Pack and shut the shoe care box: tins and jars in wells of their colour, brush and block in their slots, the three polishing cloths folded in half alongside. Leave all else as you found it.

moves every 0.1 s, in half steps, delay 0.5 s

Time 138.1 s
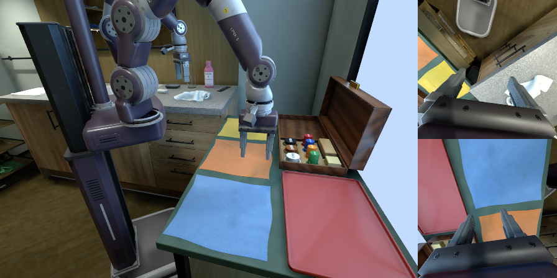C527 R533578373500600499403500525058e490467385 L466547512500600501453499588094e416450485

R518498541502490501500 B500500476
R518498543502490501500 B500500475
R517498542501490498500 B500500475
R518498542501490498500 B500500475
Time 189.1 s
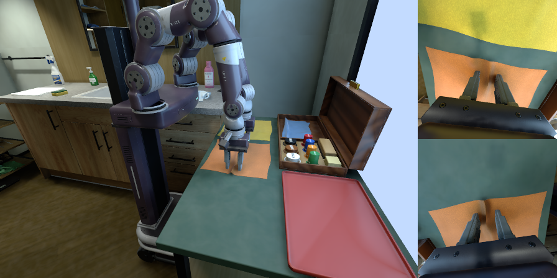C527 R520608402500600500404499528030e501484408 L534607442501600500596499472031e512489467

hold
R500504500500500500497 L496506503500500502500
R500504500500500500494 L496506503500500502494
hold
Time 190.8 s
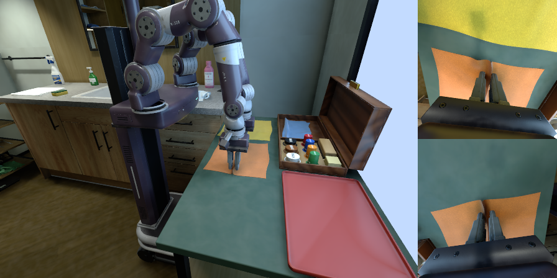C527 R520608402500600500404500528013e501484408 L534607442501600500596499472014e512489467

hold
hold
hold
hold
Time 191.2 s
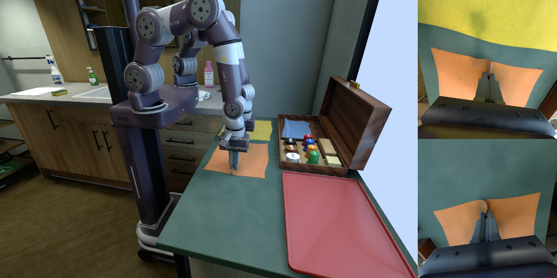C527 R521608402500600500404500528003e501484408 L534607442501600500596499472005e512489467

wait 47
R496500503 L497500505
R496494503 L497494505
R498486500 L496486503500500502495
R498478500500500500495 L496478503
R498476502 L498476502
R498474502 L498476502
R500470502498500498500 L500470502500500498500
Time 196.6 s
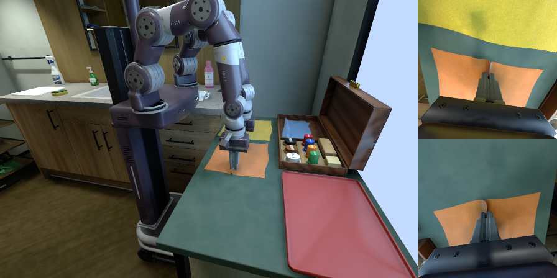C527 R520608402500600500404500528003e501484408 L534607442501600500596499472003e512489467

R498464502497500496500 L500464502499500496500
R499456504499500494500 L500458502499500494500
R501452504499500494500 L501452504498500492500
R501452504499500494500 L501452504498500492500
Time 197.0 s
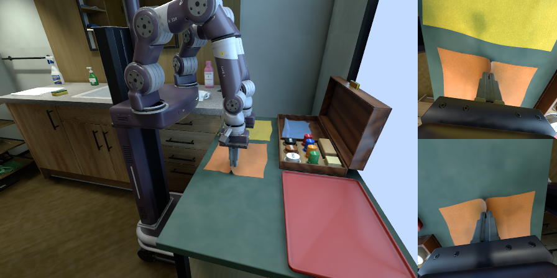C527 R520604402500600500404500528002e499481408 L534603442500600500596500472003e511486468

R501452504499500494500 L500452502499500494500
R503452504497500493500 L502452502499500494500
R503452504497500493500 L501450504498500492500
R504450509498500492500 L504450511498500492500
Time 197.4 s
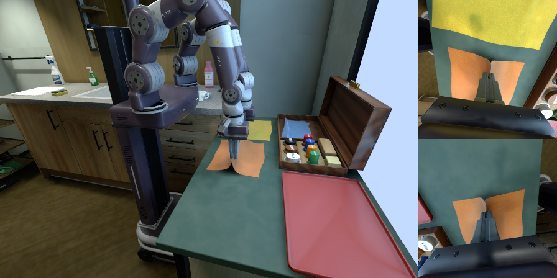C527 R521596402503600499404503528002e494475410 L534595442503600499596497472003e509480471

R508450519498500492500 L510450518498500492500
R516454531498500492500 L518454531498500492500
R525458544498500492500 L523460544498500492500
R531464555498500492500 L531464555498500492500
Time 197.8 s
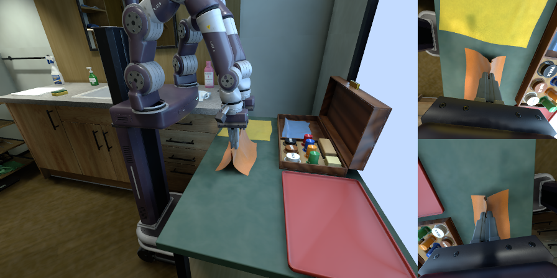C527 R521586403508600497404509528002e486467413 L535585443508600498596491472003e504473475

R535470563498500492500 L534470561498500492500
R539478572499498494500 L538478570498500492500
R544484579499498494500 L542484577498500492500
R547490583501500494500 L545490583499498494500
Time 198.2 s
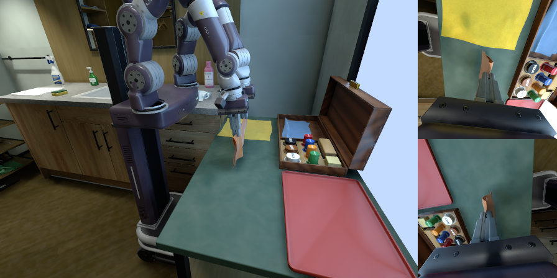C527 R524576407514599496405515528002e479461417 L538575448514599496595485472003e500466482

R547494585501500494500 L545492583501498496500
R547496586501498494500 L545494585501498494500
R545496585 L545494583
R545494585501498496500 L545494585499498494500
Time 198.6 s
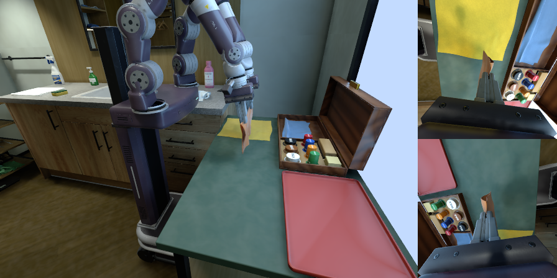C527 R531571419518598494406519527002e477460424 L544570459518598494594481472003e499461491

R547494583501498494500 L547494583499498494500
R554496577500500492500 L554494579500500492500
R563496571498500492500 L563494571500500492500
R576494554498498490500 L574494555500498490500
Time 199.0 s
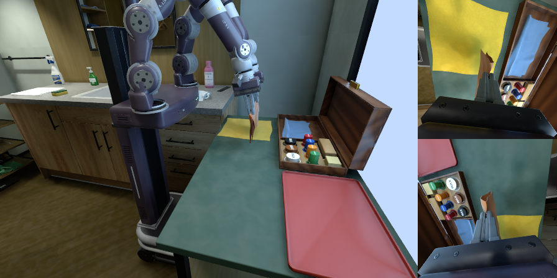C527 R542569438522597493406523527002e481462431 L555568479523597493593476473003e501459500

R586496534497498486500 L585494538498498488500
R591498515499500484500 L589496519497500486500
R590498503497500484500 L591496505497500484500
R584498492497500484500 L586498493497500482500
